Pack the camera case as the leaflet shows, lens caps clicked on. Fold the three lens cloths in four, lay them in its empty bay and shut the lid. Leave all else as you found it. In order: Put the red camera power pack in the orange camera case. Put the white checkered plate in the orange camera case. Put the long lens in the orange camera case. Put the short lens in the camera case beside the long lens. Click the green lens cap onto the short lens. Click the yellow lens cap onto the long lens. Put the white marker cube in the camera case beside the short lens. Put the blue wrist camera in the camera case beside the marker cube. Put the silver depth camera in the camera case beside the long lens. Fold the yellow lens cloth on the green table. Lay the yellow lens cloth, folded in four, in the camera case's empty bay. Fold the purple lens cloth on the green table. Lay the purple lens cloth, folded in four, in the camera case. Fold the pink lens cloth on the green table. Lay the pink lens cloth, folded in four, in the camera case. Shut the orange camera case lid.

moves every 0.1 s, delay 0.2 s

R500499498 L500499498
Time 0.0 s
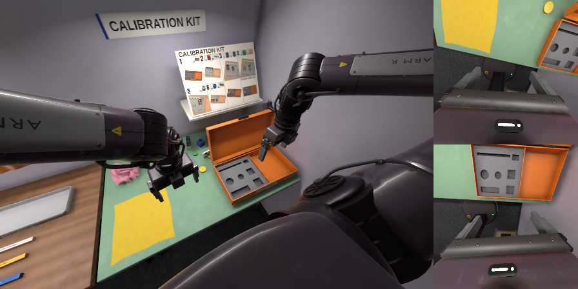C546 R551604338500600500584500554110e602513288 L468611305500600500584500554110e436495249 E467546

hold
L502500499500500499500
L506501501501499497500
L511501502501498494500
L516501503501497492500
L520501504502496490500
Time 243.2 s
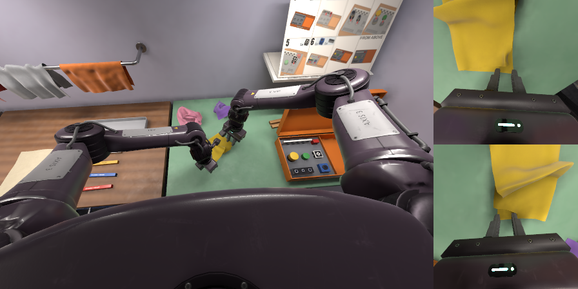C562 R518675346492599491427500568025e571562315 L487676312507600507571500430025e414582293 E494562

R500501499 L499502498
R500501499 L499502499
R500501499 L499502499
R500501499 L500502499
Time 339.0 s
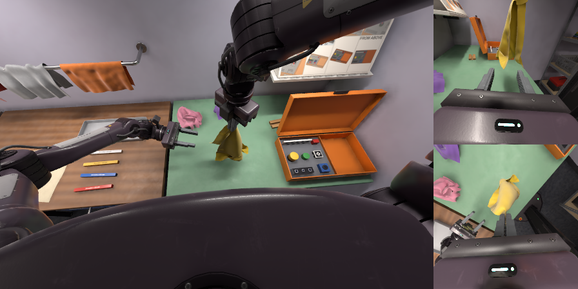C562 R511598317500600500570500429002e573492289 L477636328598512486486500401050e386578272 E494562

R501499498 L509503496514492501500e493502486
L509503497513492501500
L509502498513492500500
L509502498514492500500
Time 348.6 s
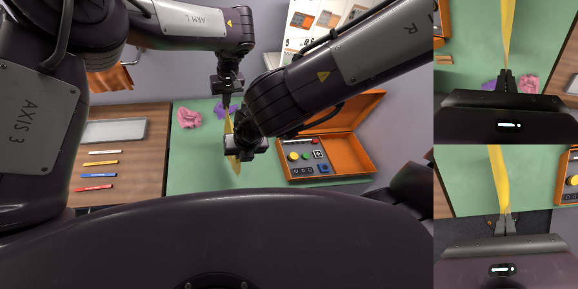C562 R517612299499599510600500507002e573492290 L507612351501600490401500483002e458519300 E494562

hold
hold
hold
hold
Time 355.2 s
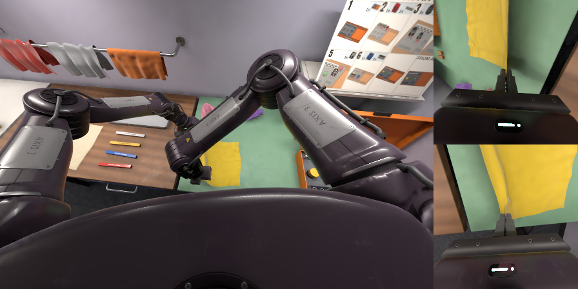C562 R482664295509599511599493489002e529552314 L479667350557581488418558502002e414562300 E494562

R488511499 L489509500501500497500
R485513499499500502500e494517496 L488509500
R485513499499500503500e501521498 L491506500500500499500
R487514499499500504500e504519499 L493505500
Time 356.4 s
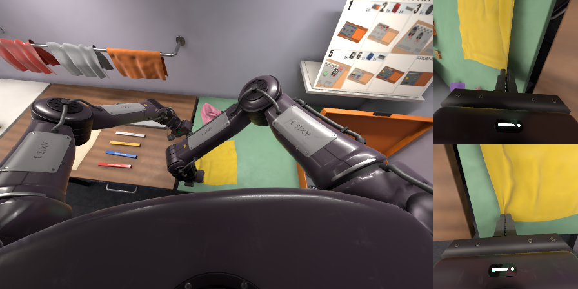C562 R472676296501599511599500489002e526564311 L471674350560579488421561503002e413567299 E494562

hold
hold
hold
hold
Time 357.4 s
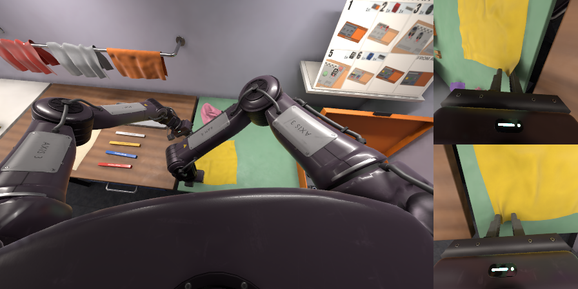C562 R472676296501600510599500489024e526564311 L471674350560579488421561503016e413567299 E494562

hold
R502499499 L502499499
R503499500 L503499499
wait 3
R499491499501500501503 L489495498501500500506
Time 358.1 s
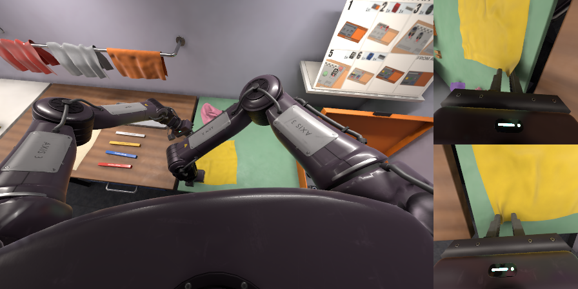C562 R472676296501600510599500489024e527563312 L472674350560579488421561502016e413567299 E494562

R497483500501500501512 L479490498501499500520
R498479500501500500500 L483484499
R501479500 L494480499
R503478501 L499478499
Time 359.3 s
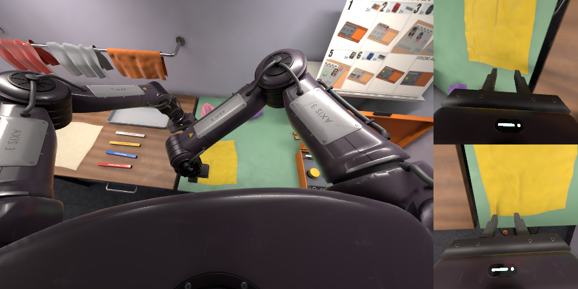C562 R478659297500599514600501492036e534552315 L474659347543589486410543502038e413552301 E494562

R517492500502498500500 L523491492498501515500
R517492501502498500500 L524491492498501514500
R517491500502498500500 L524491493499500514500
R516491500502499500500 L523491492498500514500
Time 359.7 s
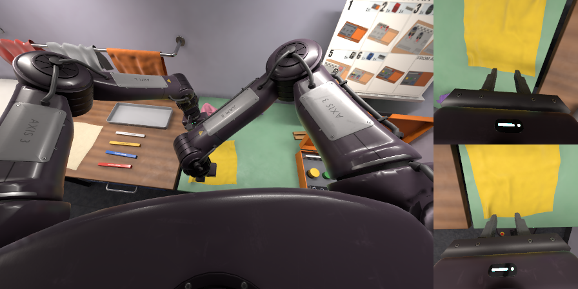C562 R486655298500599517600501494039e540547317 L485655344520596483402520502038e432546307 E494562

R515492500502499500500 L520491492498501513500
R509495499 L513493495499501509500
hold
hold
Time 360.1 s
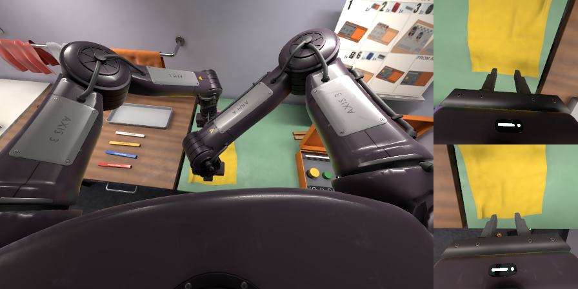C562 R492652298500598520600501496039e543544318 L493652342502598481400503502038e446545307 E494562

R498500500
hold
hold
R499511499 L499512499e502517500
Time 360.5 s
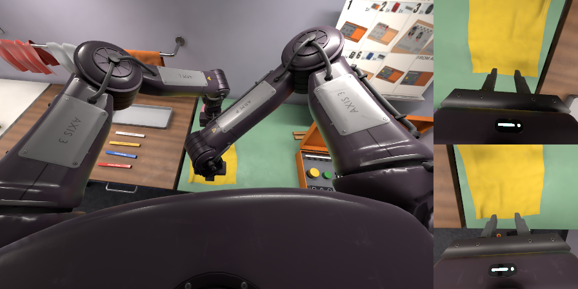C562 R493652298500598520600501497039e544544318 L494652342499598480400499502038e450544307 E494562

R497523499500500499500 L497524500e503527500
R496528499 L495529499e505529498
R495527499 L495527500e505528496
R495527500 L495527500501501499500e506528497
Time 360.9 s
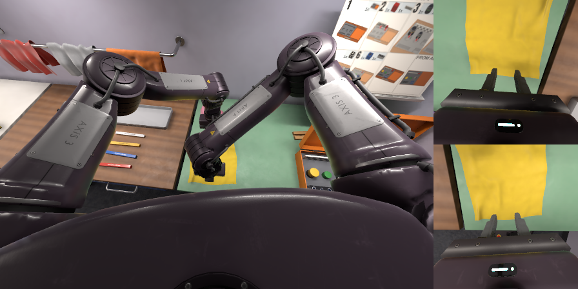C562 R492656299500598520600500496039e542547318 L493656342499598480400500502038e449549307 E494562

R497528499500499500500 L496528499e507528495
R498526499 L497526499e512526494
R500524499 L499524499e515525492
R500514499 L500514499e511516495
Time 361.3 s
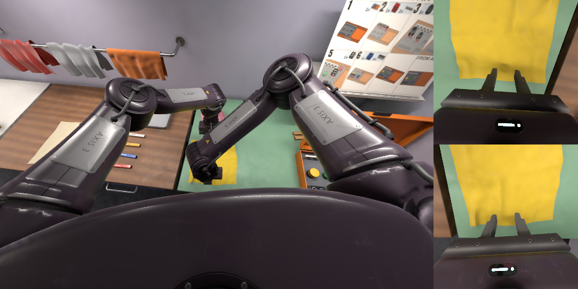C562 R490671299501598520600499497039e538558316 L491671342500598480400500503038e453564305 E494562

hold
hold
R500499499
hold
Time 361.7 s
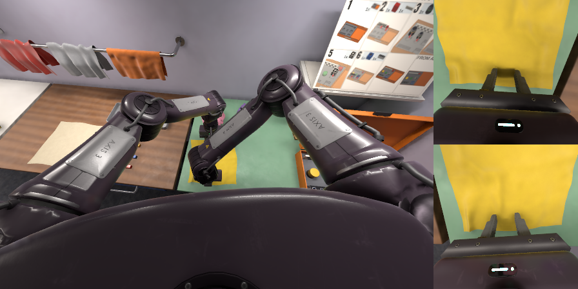C562 R490676298501598520600500497039e537560315 L491676342500598480400500503038e454568303 E494562

hold
L499499498
R499500499 L498500498
hold
hold
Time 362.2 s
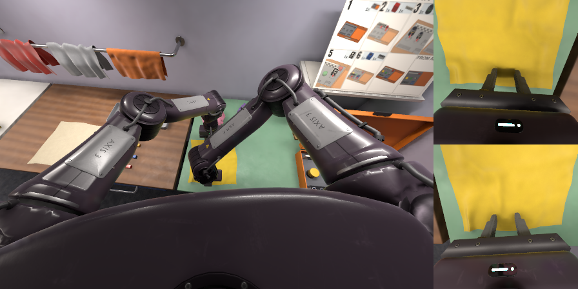C562 R490676299501598520600500497039e537560316 L491676342500598481400500503038e454568304 E494562

hold
hold
R500501499 L500500498
L500501498
R500501499 L499502498
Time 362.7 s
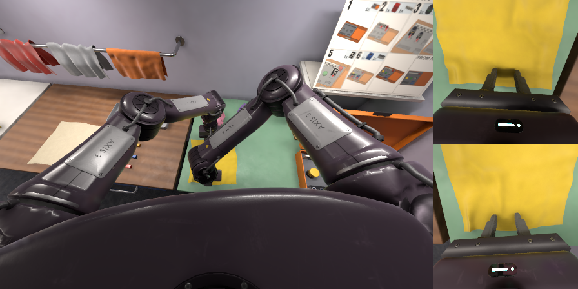C562 R490676299501598520600500497039e537560316 L491677342500598481400500503038e454568304 E494562

R500502499500500500497 L499502498
hold
hold
R500501499500500500509
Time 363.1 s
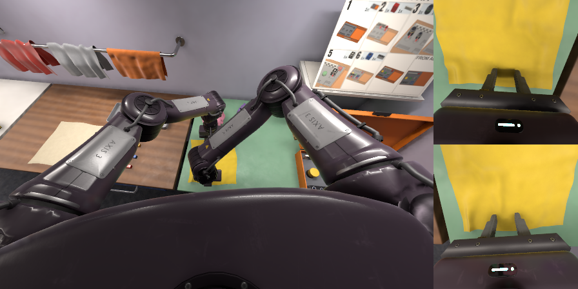C562 R489677299501598520600500497039e537561316 L491677343500598481400500503038e454568304 E494562

R500502499500500500490 L500502498499500500490
L500501498499500500490
R501501500 L499501498500500500490
R501501500500500499491
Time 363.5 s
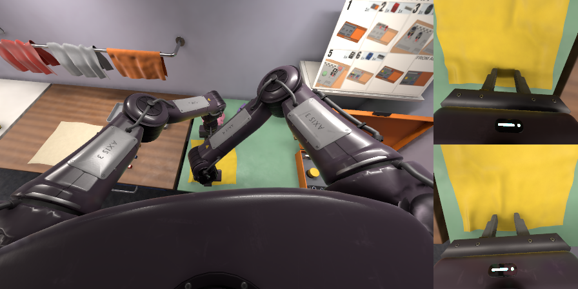C562 R490677299501598520600500497036e537561316 L491677343499598480400500503038e456569304 E494562

hold
R500502499
R500502499500500500503 L500502498
R500501499
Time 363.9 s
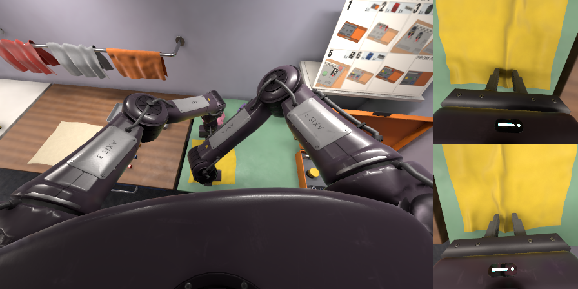C562 R490677299501598520600499498028e537561316 L491677343500598480400500503028e455569304 E494562

R500501499500501500494 L500501497500500500493
hold
R500502499500500500500
L499502498500500500504
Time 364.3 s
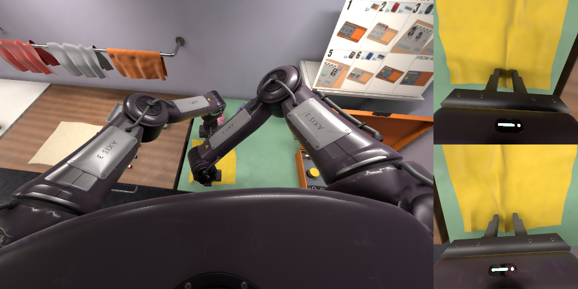C562 R489677299501598520600500497031e537561316 L491677343500598480400500503028e455569303 E494562

hold
L499501498
R501501499500500500490 L499501498500501500492
R501502499500500500490 L499502498500500500490
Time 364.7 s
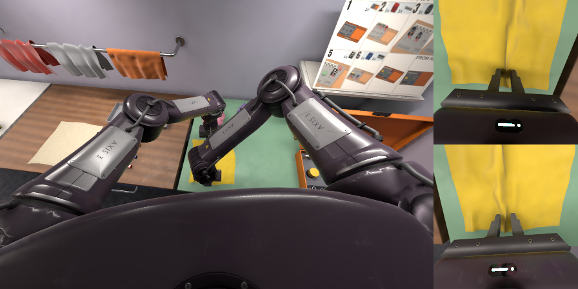C562 R489677299501598520600500497022e537561316 L491677343500598480400500503021e455569304 E494562

R501502500500500499503 L500502498500500500490
hold
L499501497500500500492
L499502497500500500503
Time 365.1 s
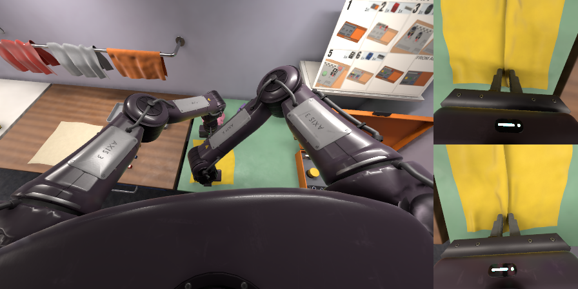C562 R489677299501598520600500497012e537561316 L491677343500598480400500503012e456569304 E494562

R500501500500500500493 L499502498500500500496
hold
R500502500
hold
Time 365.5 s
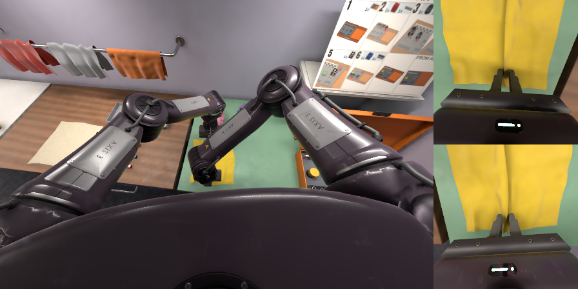C562 R490677299501598520600500497015e537561316 L491677343500598480400500503015e455569304 E494562

hold
hold
R501502499500500500495 L500501498500500500495
hold
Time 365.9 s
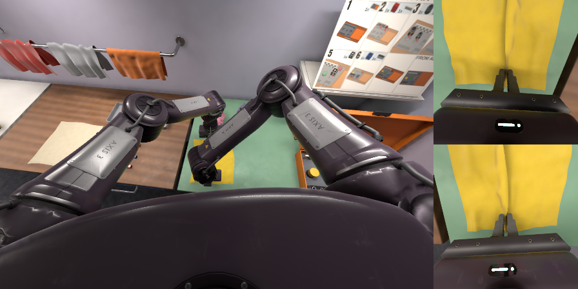C562 R489677299501598520600500497007e537561316 L491677343500598480400500503007e455569304 E494562

L500502498
hold
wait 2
R501489499 L500490497
R501477500 L500478497
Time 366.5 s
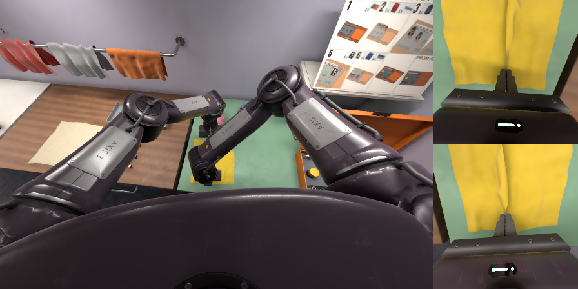C562 R489677299501598520600500497002e537561316 L491677343500598480400500503002e455569304 E494562

R500471500 L499470498
R500472498 L499470497
R500472498501501500500 L500471497
R500471499 L500471498
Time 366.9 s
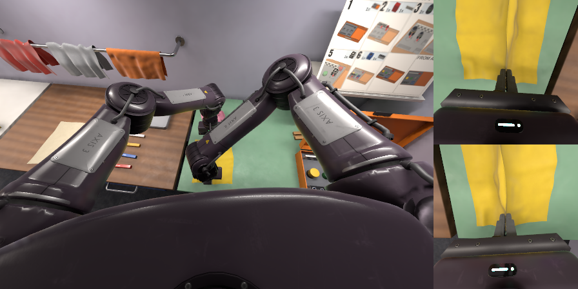C562 R490667298501598519600500497002e538555316 L491667342500598481400500503002e450563305 E494562

R500471499 L500471499500501501500
R500472499 L500472499
R501473499 L500472498
R501474499 L500473498e498482501
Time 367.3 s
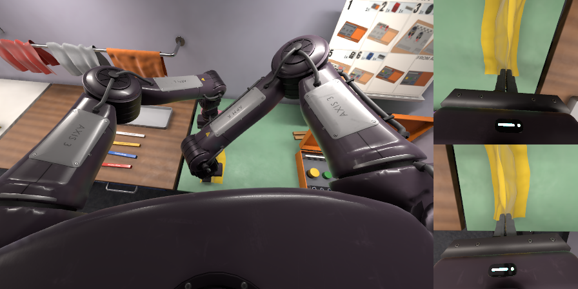C562 R490655298501598520600500496002e540547317 L491655342499598481400500504002e446555307 E494562

R500484500 L500483498e501487501
R500495499
hold
hold
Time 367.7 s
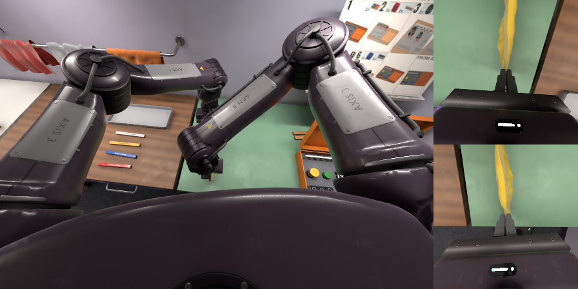C562 R490646299501598520600500496002e542540317 L491646342499598481400500504002e443547307 E494562

hold
hold
hold
R499500498
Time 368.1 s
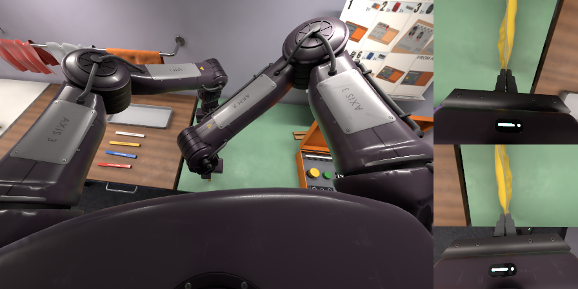C562 R490646299501598520600500496002e542540317 L491646342499598480400500504002e444547307 E494562

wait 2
R500499499
hold
R494498499 L493498498
R483497498500499500500 L482497498502499500500
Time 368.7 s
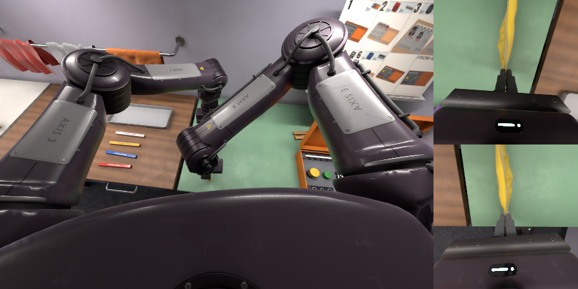C562 R490646298501598520600500496002e542541317 L491646342499598480400500504002e444548307 E494562

R475497497 L473496498503499499500
R472497497e477495494 L470496497503499499500
R472496497500499500500 L471496497503499500500
R473495497 L473496497503499500500
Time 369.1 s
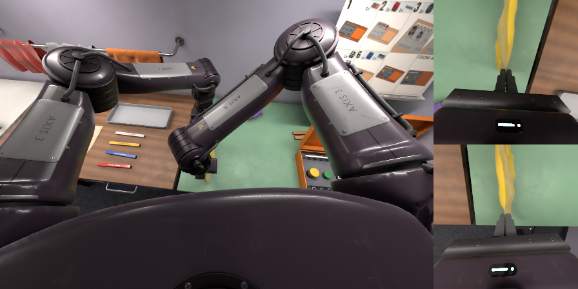C562 R483645298501598520600500497002e537541316 L484645342499598483400500503002e435546307 E494562

R474495497 L473496497503499500500
R475496498500499501500 L473496498503499500500
R484502498 L483501498
R501511498 L501511498501500500500
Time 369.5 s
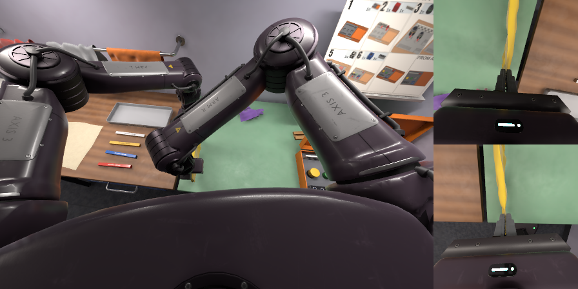C562 R472643297501598520600500498002e527540313 L472644341500599487400500501002e422543305 E494562

R514516499 L515517498501500501500
R520516500 L520516499501500502500
R520515500500500502500 L519514500500500502500
R518514498 L517514499
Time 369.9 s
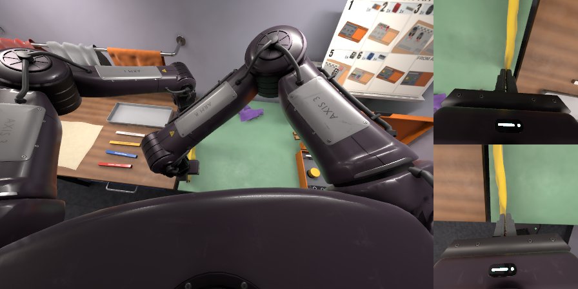C562 R470647297500598520600500499002e526542313 L471648341500599489400500501002e422545304 E494562

R517514498500500502500 L517514498500500501500
R517514499 L517514498501500502500
R517514499500500502500 L517514498501500502500
R518514499 L518514499500500502500
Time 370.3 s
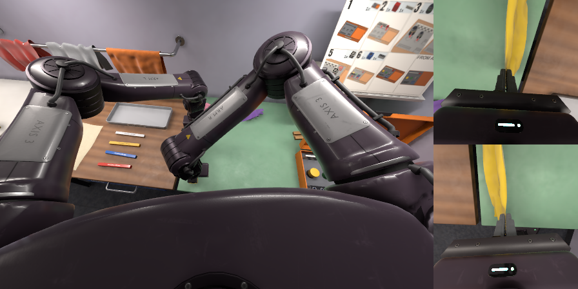C562 R479655297497598520600503499002e532546315 L479655341497599489400498501002e432551307 E494562

R518514498500500502500 L518514499
R518514499 L517513499501500501500
R517514499500500501500 L517513499501500502500
R517514499500500502500 L517514499
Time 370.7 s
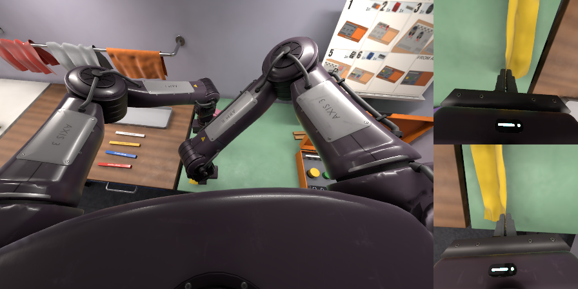C562 R485661297495598520600505499002e537548316 L486661341495599489400495501002e439555307 E494562

R517514499500500502500 L517514498500500502500
R517514499500500502500 L517514498
R517514498 L517514498501500502500
R517514499500500501500 L516514499
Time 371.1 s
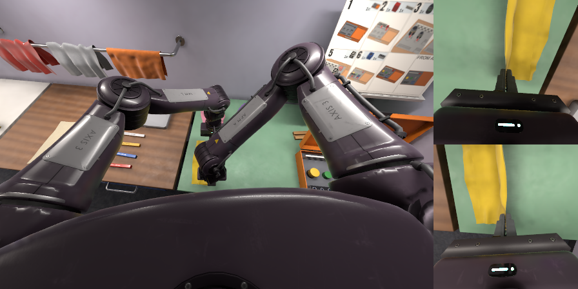C562 R493667297493598520600508499002e543551318 L493667341493599489400493501002e450561306 E494562

R515512499500500501500 L514512499500500501500
R512510499500500501500 L510508499
R507506499 L506504498
L502501498
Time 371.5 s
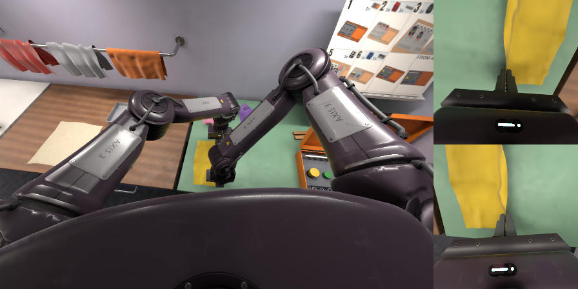C562 R500673297491598520600509499002e548553318 L500674341490599489400490501002e462567302 E494562

R499500499
hold
hold
hold
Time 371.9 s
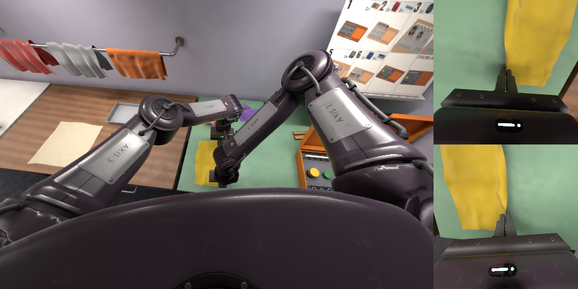C562 R502675297491598520600510499002e550554318 L502675341490599489400490501002e465568301 E494562

R500499499500500500514 L499499498500500500514
hold
hold
hold
hold
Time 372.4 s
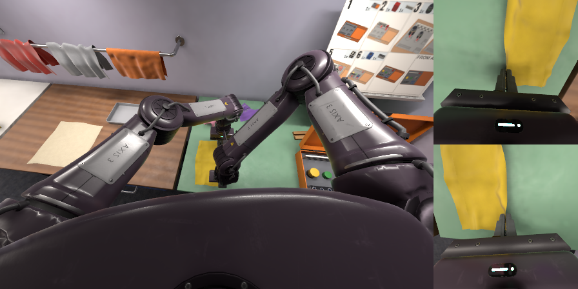C562 R502675297491598519600510499005e550554318 L502675340490599489400490501002e465568301 E494562

hold
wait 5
L498499498
hold
hold
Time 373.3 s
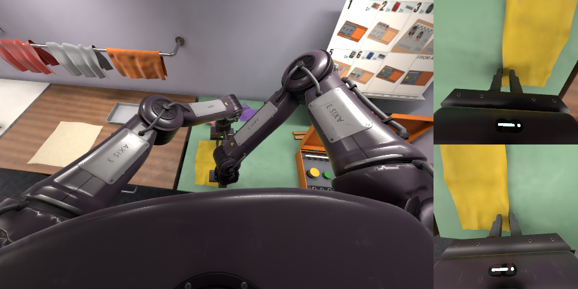C562 R502675297491598519600510499016e550554318 L502675340490599489400490501016e465568301 E494562

hold
R502496499501500499504 L503496499501500499504
R504492499501500498514 L506491499501500498514
R503485499500500496500 L504484499501500497500
